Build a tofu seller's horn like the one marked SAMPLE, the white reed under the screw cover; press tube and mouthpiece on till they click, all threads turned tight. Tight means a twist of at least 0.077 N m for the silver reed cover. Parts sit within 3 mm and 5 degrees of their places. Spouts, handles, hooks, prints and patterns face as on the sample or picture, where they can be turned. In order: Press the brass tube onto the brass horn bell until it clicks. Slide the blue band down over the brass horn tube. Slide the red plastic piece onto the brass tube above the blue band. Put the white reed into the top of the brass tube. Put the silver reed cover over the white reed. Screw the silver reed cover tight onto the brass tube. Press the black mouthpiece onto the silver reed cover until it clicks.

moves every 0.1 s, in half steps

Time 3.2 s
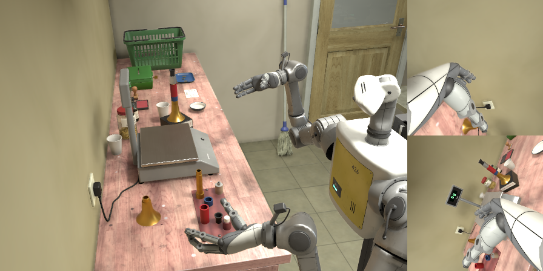C529 R539648612443500418424536554103t509490633i525612635m507613635r489613631e606723645 L498666443433492573571465561103t509510633i525388635m507387635r489387631e580743404

R503498497 L503498497
R503494497 L503496497
R504486499e500488500 L502488499e501490502
R502476499e499478498 L502476499e501478502
R504466499e499470498 L504466499e502468501
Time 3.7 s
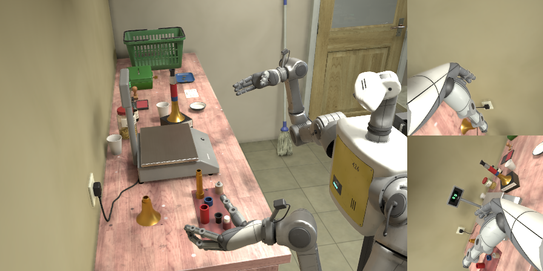C529 R539644612443500418424536554103t509490633i525612635m507613635r489613631e606720645 L498663443433492573571465561103t509510633i525388635m507387635r489387631e580740404

R503458497e498460501 L503458497e500460500
R503448497e497450505 L503448497e494452500
R501446498e497448505 L504448499e491450498
R502450499e499452504 L504450499e494454500
R504454499e500458500 L502454499e498458501
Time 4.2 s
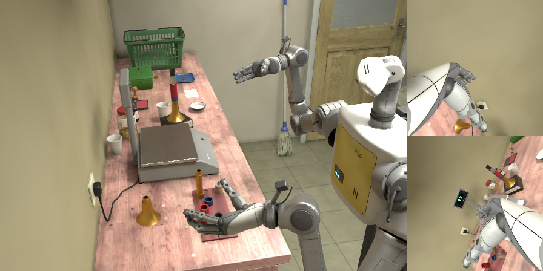C529 R539631612443501418424536554103t509490633i525612635m507613635r489613631e605707646 L498650443433492573571465561103t509510633i525388635m507387635r489387631e578728404

R503456497e499460498 L501456498e501458502
R503456497e499460498 L503458497e502460501
R503456497e500458500 L503458497e500458500
R504460499e499462498 L504460499e502460499
R504458499e499462498 L504458499e501460502
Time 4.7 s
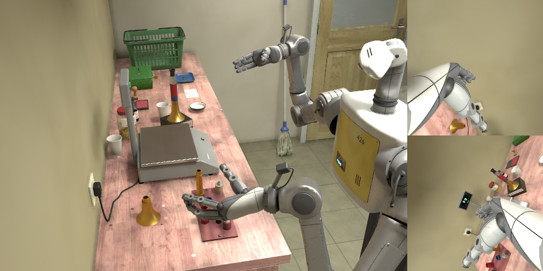C529 R539620612443501418424536554103t509490633i525612635m507613635r489613631e605696646 L498638443432492573571465561103t509510633i525388635m507387635r489387631e579716404

R503456497e499460498 L504456499e501460502
R503454497e498456501 L501454498e498456501
R503456497e500458500 L501456498e500458500
R504456499e500460500 L503458497e500460500
R504458499e500460500 L504458499e500460500
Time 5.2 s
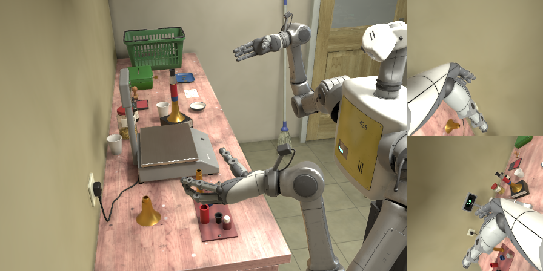C529 R539608612443501418424536554103t509490633i525612635m507613635r489613631e605684646 L498627442433492573571465561103t509510633i525388635m507387635r489387631e578705404

R503458497e498460501 L504458499e500460500
R503458497e498460499 L503458497e501460502
R503460497e499464498 L503462497e505464503
R503468497e502470493 L503470497e511468503
R504478499e502482493 L504480499e509478504
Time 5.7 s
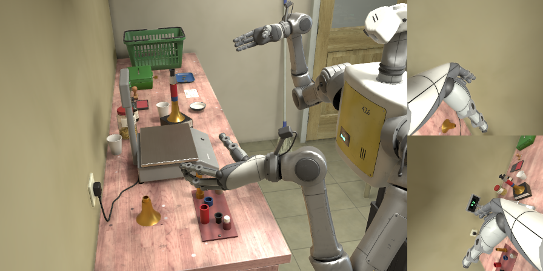C529 R539599612443500418424536554103t509490633i525612635m507613635r489613631e606674645 L498617442433492573571465561103t509510633i525388635m507387635r489387631e580694404

L504490499
hold
hold
hold
R503496497
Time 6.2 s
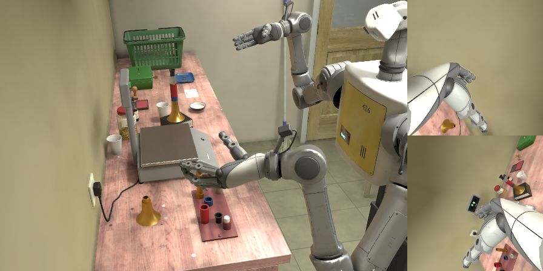C529 R539598612443501418424536554103t509490633i525612635m507613635r489613631e606673645 L498617443433492573571465561103t509510633i525388635m507387635r489387631e580693404

B500499499
B499493490
B498482474
B497470458
B496463448
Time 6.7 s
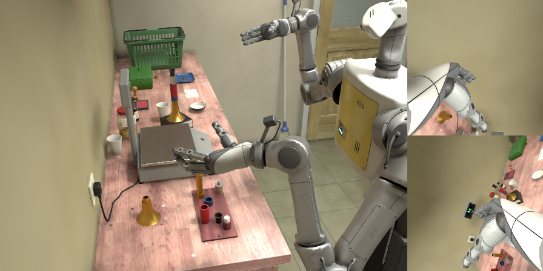C529 R548597628435501424429536561103t509490633i525612635m507613635r489613631e615673654 L492617463440492579576464554103t509510633i525388635m507387635r489387631e572693416

B495462448
B496469458
L505498487 B498481474
hold
hold
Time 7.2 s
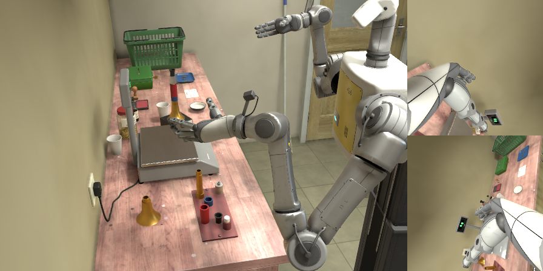C529 R562598651428500431436536568103t509490633i525612635m507613635r489613631e633672670 L488616493448492585581465546103t509510633i525388635m507387635r489387631e561693438

hold
hold
hold
hold
hold
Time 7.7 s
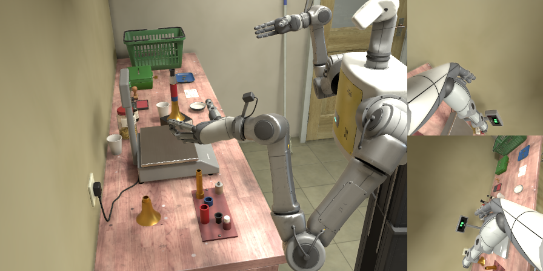C529 R561598651427500431436536568103t509490633i525612635m507613635r489613631e633673669 L487616493448492585582465546103t509510633i525388635m507387635r489387631e560693438

hold
hold
hold
E507501
E530502
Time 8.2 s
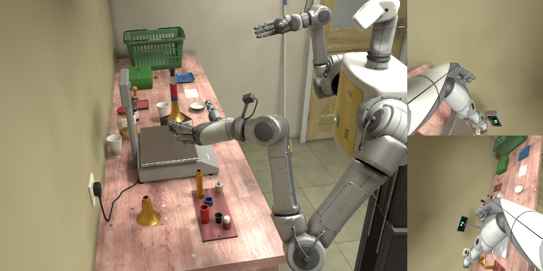C529 R561598650428501431436536568103t509490633i525612635m507613635r489613631e633673669 L487617492448492585581465546103t509510633i525388635m507387635r489387631e560693438

E561505
E588507
E597507
E585506
E555504
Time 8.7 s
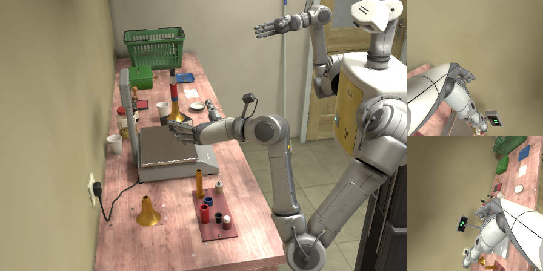C529 R561598650428501431436536568103t509490633i525612635m507613635r489613631e633673669 L487617492448492585581465546103t509510633i525388635m507387635r489387631e560693438

hold
hold
hold
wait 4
Rr500498500
Rr499479500
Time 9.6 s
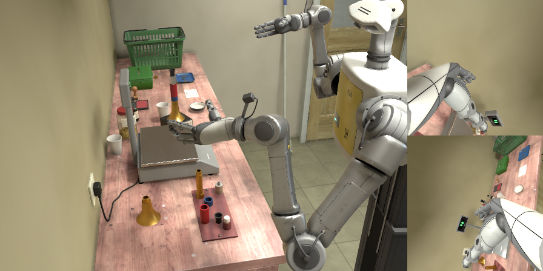C529 R561598650428500431436536568103t509490633i525612635m507613635r489613631e633673669 L487617492448492585581465546103t509510633i525388635m507387635r489387631e560693438

Ri501500500r499445485
Rr500437458
Rr501456444
Rr502485457
Rr501498481
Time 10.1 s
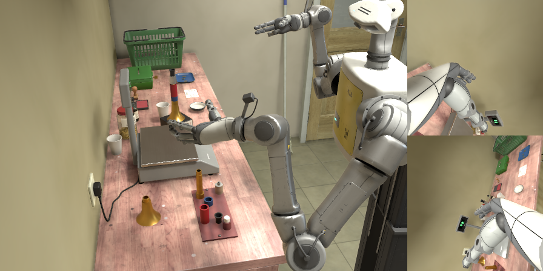C529 R561598650428500431436536568103t509490633i526612635m507613635r489543577e633673669 L487617492448492585581465546103t509510633i525388635m507387635r489387631e560693438

Rr501500494
Rr500500498
R500496494
R495494488496496502500
R489488480492492506500e492500500
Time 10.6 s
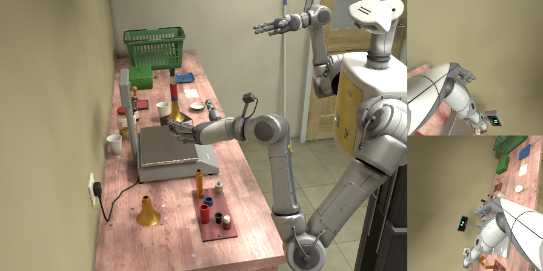C529 R560597649428499430435537567103t509490633i526612635m507613635r489543571e632673669 L487616492448492585581465546103t509510633i525388635m507387635r489387631e560693438

R481482471486488507500e492500502
R474478459480484507500e488498503
R468474451476480509500e482498503
R466468443470476509500e478498503
R465464436462472508500e476498503
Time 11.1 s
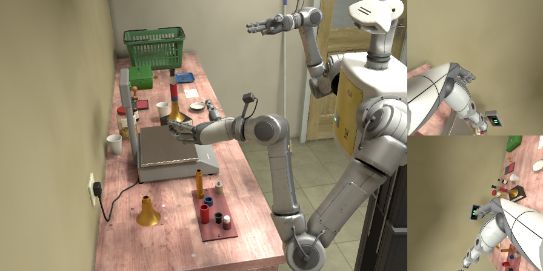C529 R553591637441479422423543546103t509490633i526612635m507613635r489543571e629672670 L487617492448492585581465546103t509510633i525388635m507387635r489387631e560693438

R465462432454470506500e474500501
R465460430446466504500e470500501
R465460430440462500500e470498503
R463462434432460493500e468498503
R460464442425458485500e466498501
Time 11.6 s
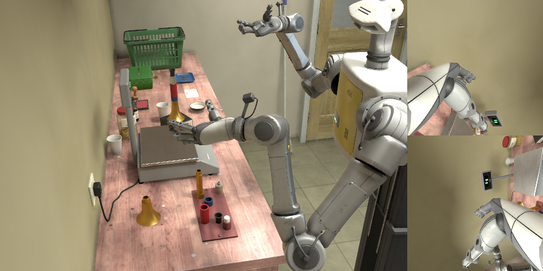C529 R543578620467438429416554493103t509490633i526612635m507613635r489543571e621671671 L487617492448492585581465546103t509510633i525388635m507387635r489387631e560693438

R454470452419458477500e464498501
R446482462415458470500e464496501
R435498471409460462500e466496501
R423518479408464454500e466496499
R411540484406466446500
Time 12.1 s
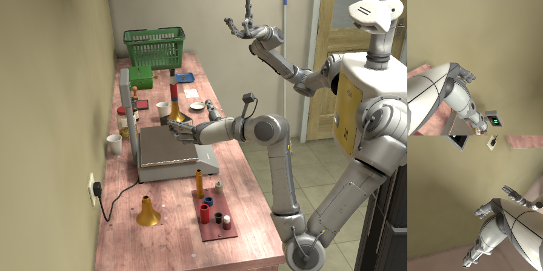C529 R525575613460410482447539424103t509490633i526612635m507613635r489543571e611670671 L487617492448492585581465546103t509510633i525388635m507387635r489387631e560693438

R402564488405468436500
R396590488397468428500
R395610480381462417500
R403614462372456411500e435500485
R418604439374454413500e427494483
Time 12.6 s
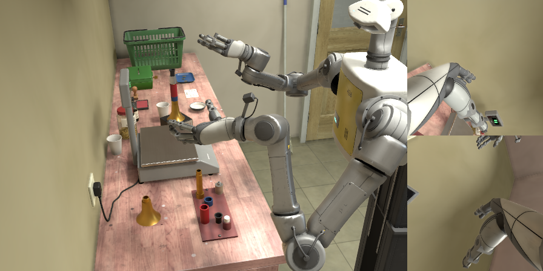C529 R495602610409470529483464408103t509490633i526612635m507613635r489543571e598670669 L487617492448492585581465546103t509510633i525388635m507387635r489387631e560693438

R437590419379456417500e423494479
R454576406387460419500e421494473
R466570397395466420500e419492471
R478568391403474418500e421488469
R488570395417484419500e425486467
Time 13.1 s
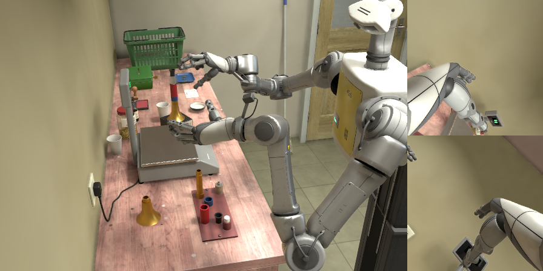C529 R482628583417553482454417470103t509490633i526612635m507613635r489543571e578670661 L487617492448492585581465546103t509510633i525388635m507387635r489387631e560693438

R496574402431494419500e427484465
R504580414445504420500e431482465
R509582430459514422500e437478465
R514580449475520431500e445478468
R517574465486524443500e453480472
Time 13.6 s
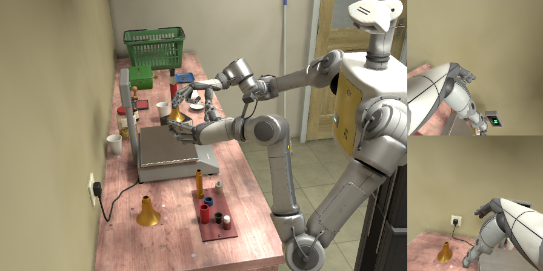C529 R484651561464580452407463508103t509490633i526612635m506613635r489543571e561666651 L487617492448492585581465546103t509510633i525388635m507387635r489387631e560693438

R519564477496524454500e459482474
R517552487500522462500e467484477
R516542493503518470500e473486481
R514532497505516478500e479488487
R512522498505512484500e483492487
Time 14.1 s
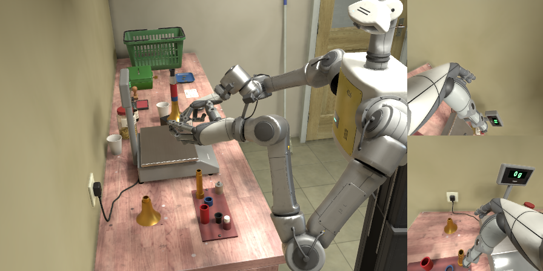C529 R489666558483588456404496528103t509490633i526612635m506613635r489543571e553662646 L487617492448492585581465546103t509510633i525388635m507387635r489387631e560693438

R510512500502508490500e488494490
R506504500502504494500
hold
hold
hold
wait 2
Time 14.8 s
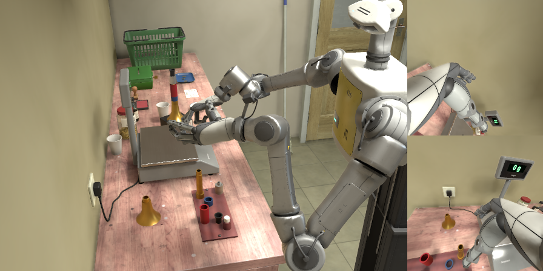C529 R490668558486590459405500532103t509490633i526612635m507613635r489543571e552661645 L487617492448492585581465546103t509510633i525388635m507387635r489387631e560693438

R504496500
hold
hold
hold
L486520501494506502500
L466546503488514505500
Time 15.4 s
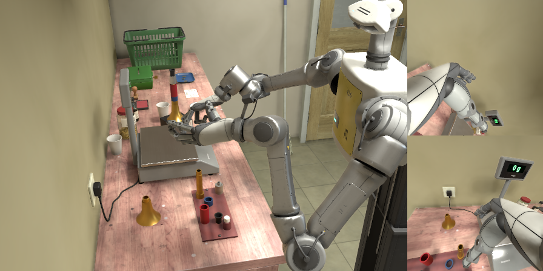C529 R490668558486590458405500532103t509490633i526612635m507613635r489543571e552661645 L486618492450493586582466545103t509510633i525388635m507387635r489387631e561694437

L452564502484522507500
L444576502482524509500
L440582502482526509500
L440582506480526509500
R504498500 L438582505478526509500
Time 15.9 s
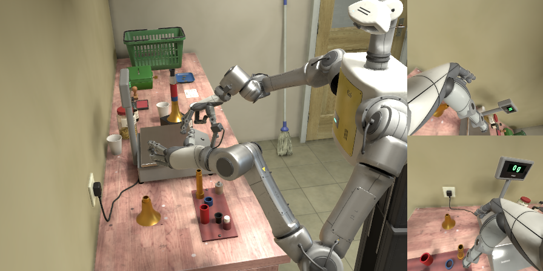C529 R490668558486590459405500532103t509490633i526612635m506613635r489543571e552661645 L471639494471506596593479529103t509510633i525388635m507387635r489387631e569694427

L438582505478526509500
L438582505480524509500
L438582505480524509500
L438580505478524509500
L438580505478524509500
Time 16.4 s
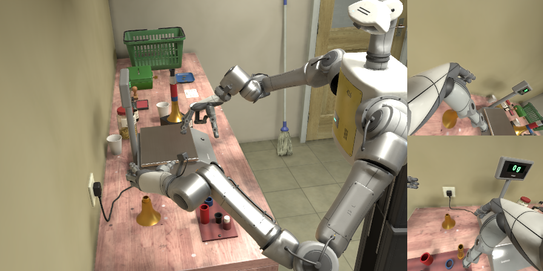C529 R490668558486590459405500532103t509490633i526612635m507613635r489543571e552661645 L454663496494523597599491508103t509510633i525388635m507387635r489387631e561682419

L438580505478526509500
L438578507478526509500
L442572510478522509500
L452564510480520509500
L466548507486516505500
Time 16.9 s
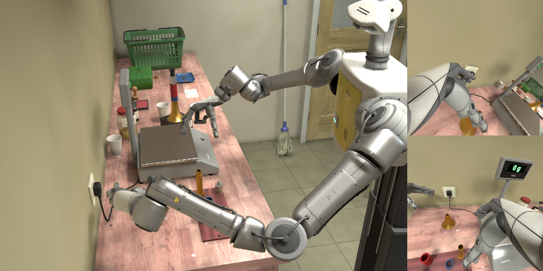C529 R490668558486590459405500532103t509490633i526612635m507613635r489543571e552661645 L439685498514541590599499485103t509510633i525388635m507387635r489387631e544671430

L480528503490508504500
L492512502494504504500
L500502502
L502500500
hold
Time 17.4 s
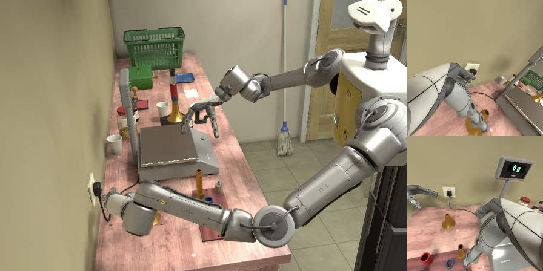C529 R490668558486590459405500532103t509490633i526612635m507613635r489543571e552661645 L435690498517545588598500480103t509510633i525388635m507387635r489387631e539668435

hold
hold
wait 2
L506496500
L506494500
L506496500
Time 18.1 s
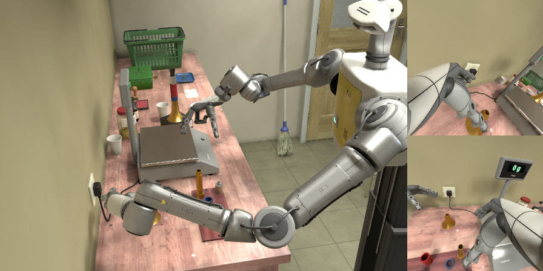C529 R490668558486590458405500532103t509490633i526612635m507613635r489543571e552661645 L436690498517545588598500481103t509510633i525388635m507387635r489387631e540668435

hold
hold
hold
R502522498t501505501i500497501m500497500 L505516512t500497501i500503501m500503500r500503500
R504548496t501508501i500493501m500494500 L509536522t501494501i500506501m500506500r500506500
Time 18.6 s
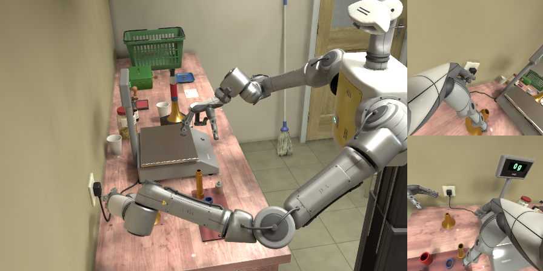C529 R490671557486590459405500532102t509493634i526611635m506611635r489543571e552662645 L436692500517545588598500480103t509509634i525389635m506389635r489389631e540669436

R504570496t502510500i500490500m500491500 L511554530t501491500i500509500m500509500r500509500
R504578498t502510500i500490499m500490500 L509562534t502490500i500510500m500510500r500510500
R504578498t502510500i500491499m500489500e532540499 L509560534498498500500t502491499i500509499m500511500r500511500
R504570496t502510500i500491500m500489500e528534497 L511552530t502491500i500510500m500511500r500511500
R504552496t502510500i500490500m500489500e520528495 L509538520t502490500i500510500m500511500r500511500
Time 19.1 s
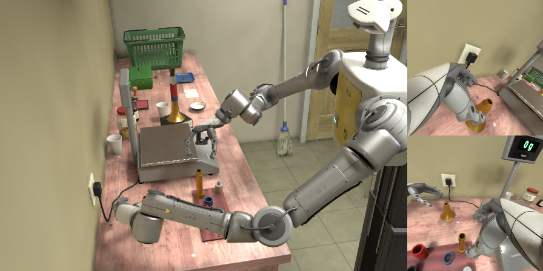C529 R491691556487590458405500531069t512509634i526594635m506595635r489543571e560673645 L438708508517546587598500481071t511493634i525406635m506406635r489405631e541675443

R504534496500502502500t502511500i500490500m500489500e512518497 L507526514500500500500t501494500i500505500m500505500r500505500
R502516498t502510500i500489500m500489500e506508498 L506512506t501496500i500504500m500505500r500504500
R502506500500500500500t500502500i500498500m500498500e502504498 L504502502t500496500m500502500r500502500
Rt501517497i499491499m500492498r500501498e498502498 Lt501485499i500509499m500505499
Rt500499500i500498500m500498500r500501500 Lt500499500i500501500m500501500
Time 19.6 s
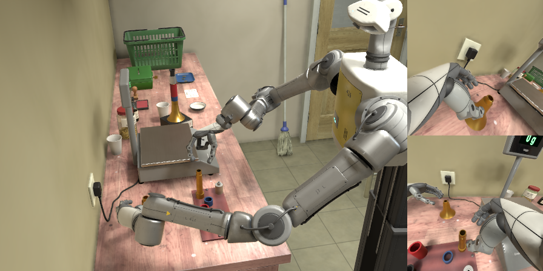C529 R491695556486590458405500532040t514525633i525581635m506582634r489544570e563676644 L438711510517546587598500481050t514480634i525415635m506413635r489411631e541676446

Rt500501500i500496500m500496500r500500501
Rt500509499i500494500m500494500r500499500
R502502498t500500501i500499500m500499500r500499500 L504498502i500499500
R500520490t500501500i500498500m500498500 L507508518
R497542480t500502500i500497500m500497500r500500499 L511518534
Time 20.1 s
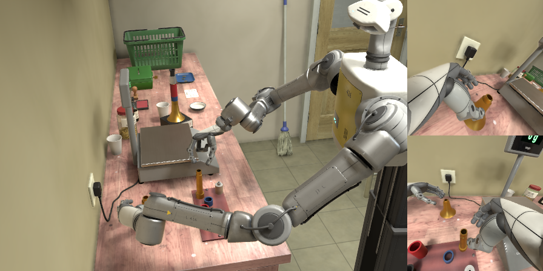C529 R490698555486590459405500532037t514525634i525578635m506578635r489543571e563677644 L439713512517546587598500481058t513486634i525412635m506412635r489411631e541677446

R493556474t501511498i500494499m500494499r500500497 L510524542
R491558474t500499500i500500501m500499500r500500501e503526472 L510526544
R495548478t499495501i500502501e503520478 L511522534
R499532484e503514484 L509514524
R500516492 L507504512
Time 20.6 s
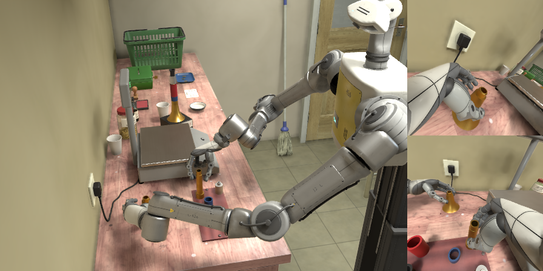C529 R488711549486590459405500532034t514525634i525576636m506576635r489543572e564684637 L440719522517546587598500481058t513487634i525412635m506412635r489411631e541679453

R502504496 L506498504
L504498500
hold
hold
Rt501504500i500495500m500498501 Lt501496500i500503500m500503500r500503500
Rt501506500i500494500m500496501 Lt501495500i500505500m500505500r500505500
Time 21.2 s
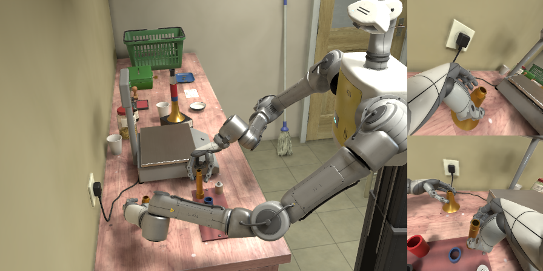C529 R488711549486590458405500532031t515527634i525574636m506575635r489543572e564684637 L440719522517546587598500481055t513485634i525413635m506414635r489412631e541679453

Ri500493499m500496500 Lt501495500i500505500m500505500r500505500
Rt501504500i500493500m500494500 Lt501496500i500505500m500505500r500505500
Rt501504500i500494500m500494500 Lt501496500i500505500m500505500r500505500
Ri500495500 Li500505500m500505500r500505500
Rt501504500i500496500m500494500 Lt500497500i500505500m500505500r500505500
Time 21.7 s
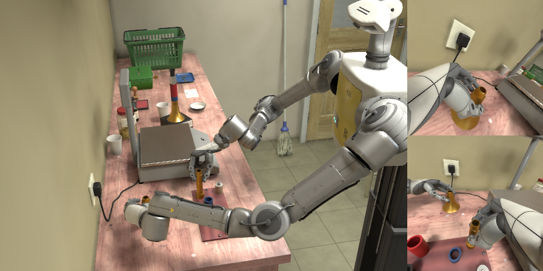C529 R488711549486590458405500532018t515532634i526565636m506568636r489543572e564684637 L440719522517546587598500481041t514479634i525422635m506422635r489421631e541679453

Rt500499500i500499500m500497500 Lt500497500i500505500m500505500r500505500
Rt501506498i499496498m500497498r500501499 Lt501496500i500505500m500505500r500505500
Rt501513496i499493497m500495497r500500497 Li500505500m500505500r500505500
Rt501514496r500500497 Lt501496500i500505500m500505500r500505500
Rt501513497r500500497 Lt500501500i500505500m500500499r500505500
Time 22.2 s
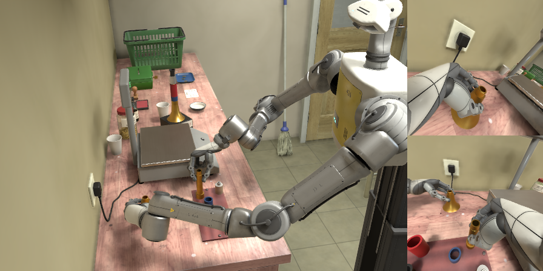C529 R488711549486590458405500532015t516533634i526564635m506566635r489543569e564684637 L440719522517546587598500481032t514477634i525430636m506428636r489428631e541679453

Rt501512497r500500497 Li500505500m500499499r500505500
Rt501512497r500500497 Li500506500r499500500
Rt501512497r500500497 Li500506500r500499500
Rt501512497r500501497 Lt501493499i500502499m500501500r500501499
Rt501512497r500501497 Lt501486498i499504498m500503500
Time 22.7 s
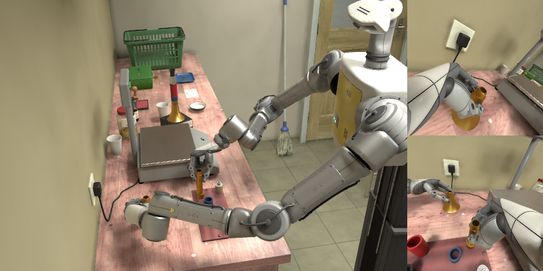C529 R488711549486590458405500532015t516533634i526564635m506566635r489544564e564684637 L440719522517546587598500481031t514478634i525433636m506427635r489430631e541679453

Rt501512497r500501497 Lt502480496i499508496m500504499r500502499
R502484498t501512497 L510492500502502500500t501482497i498510497
R500460498t501512497r500501498 L520486501t501482496i498512496m500505498
R494438494t501512496 L532484501500502500500t501483497m500505499
R485422483t501513496m500495498r500502499e451464486 L544488502500504500500t501483496
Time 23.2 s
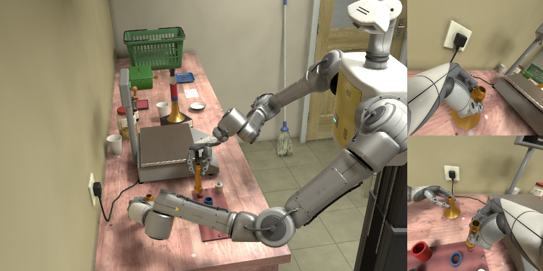C529 R487702548486590458405500532015t516533634i526564635m507566635r489545561e561682637 L445717522518545587598500480028t514475634i525433635m506429635r489430631e544682450

R469422471502498500500t501514496i498493498m500494498 L548492502t501483496
R454432458506494498500t501516495i498492498m500493497 L544496502502504500500t501483496
R444444450506492498500t501517495 L536498501502506500500t501483496
R438452445506492498500t501516495 L528502503t501483496
R436462445506494498500t501516495 L522502503500504500500t501482496
